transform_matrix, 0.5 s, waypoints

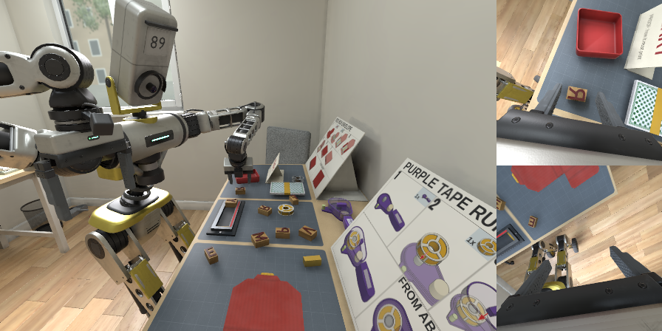R 263 -310 262, 0 0 -100, 0 -100 0, 110. L 254 256 60, -20 46 -86, 92 40 0, 64. Base. Camera 658 -536 437, -39 86 -33, 91 40 -4
right matrix: 1.000 0.000 0.001 0.263 0.000 -1.000 0.000 -0.310 0.001 0.000 -1.000 0.262; gripper: 0.110
left matrix: -0.342 0.918 -0.203 0.254 0.795 0.398 0.459 0.256 0.502 -0.004 -0.865 0.060; gripper: 0.064
base: 0.000 0.000 0.000

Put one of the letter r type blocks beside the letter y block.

right matrix: 1.000 0.000 0.000 0.263 0.000 -1.000 0.000 -0.310 0.000 0.000 -1.000 0.261
left matrix: -0.356 0.911 -0.211 0.253 0.789 0.413 0.455 0.257 0.502 -0.004 -0.865 0.032
